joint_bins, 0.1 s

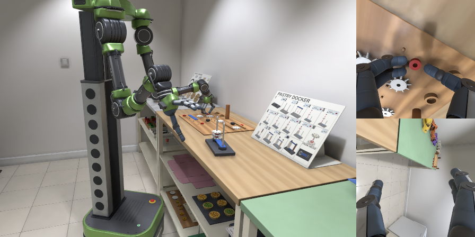R joints 35 9 121 0 -106 -1, 533 -536 227, 74 -50 -45, 37 -25 89, 126, tips 0 -75 146, 12 74 147, -12 74 147. L joints 27 6 97 -18 -68 -152, 496 461 13, -1 -2 -100, 60 80 -2, 28, tips 0 23 128, 12 -22 130, -12 -23 130. Torso joints 676. Base. Camera 691 -1395 482, -22 94 -26, 97 23 1

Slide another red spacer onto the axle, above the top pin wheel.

128 128 128 128 128 128 255 128 128 128 128 128 128 128 128 128 128 128 128 128 128 128 60 128 128 128 128 128 128 128 128 128 128 128 128 128
